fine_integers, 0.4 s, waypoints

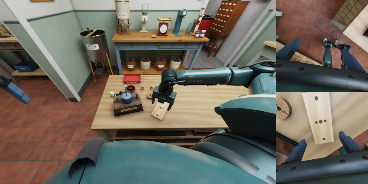R 353 -285 78, 3 -3 -100, -78 -62 0, 87. L 421 292 300, 0 0 -100, 0 -100 0, 110. Base. Head -23 46. Camera 104 -32 528, 64 -27 -72, -39 -92 0
35324,-28477,7768,28132,-13630,570,8651,42073,29186,29985,31415,15,0,11000,0,0,0,-3979,7987

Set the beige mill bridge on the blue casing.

35246,-28478,1573,27971,-14484,-28,8651,42081,29203,29970,31418,15,-3,11000,-5,0,-1,-3968,7985
